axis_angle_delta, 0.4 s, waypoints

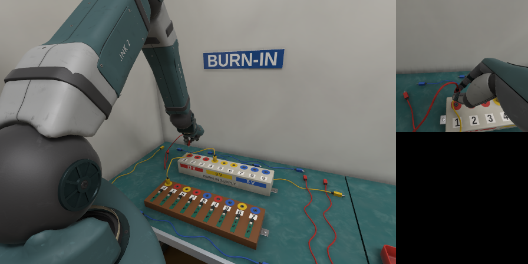R 569 346 137, 3 58 -81, 98 -16 -7, 1, tips 15 36 124, 16 58 126, 7 46 62. Base. Camera 62 -236 508, 64 66 -39, 70 -71 -6

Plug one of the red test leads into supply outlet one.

position: 0.0 -0.1 -2.2; rotation: 0.77 -0.61 0.18 0.1; gripper: 0.0; thumb: 0.1 1.2 -0.4; index: 0.2 -1.3 -0.5; middle: 0.0 0.0 0.0
base: 0.0 0.0 0.0
